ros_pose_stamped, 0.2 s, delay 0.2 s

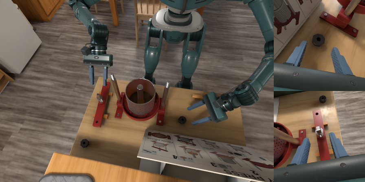R 479 -313 922, 70 4 -72, 7 -100 2, 45. L 524 106 830, 23 -70 -67, -95 -32 1, 57. Base. Camera 806 -60 1472, -49 -13 -86, -19 98 -4
right_pose: {position: {x: 0.4791, y: -0.3134, z: 0.9221}, orientation: {x: -0.926, y: -0.039, z: -0.377, w: 0.004}}
right_gripper: {position: 0.0445}
left_pose: {position: {x: 0.5240, y: 0.1058, z: 0.8298}, orientation: {x: 0.744, y: -0.532, z: 0.326, w: 0.238}}
left_gripper: {position: 0.0568}
base: {forward: 0.0000, left: 0.0000, turn_left: 0.000}

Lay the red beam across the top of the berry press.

right_pose: {position: {x: 0.5090, y: -0.3101, z: 0.8996}, orientation: {x: -0.926, y: -0.037, z: -0.376, w: 0.008}}
left_pose: {position: {x: 0.5241, y: 0.1058, z: 0.8294}, orientation: {x: 0.744, y: -0.532, z: 0.326, w: 0.238}}
base: {forward: -0.0002, left: 0.0000, turn_left: 0.000}
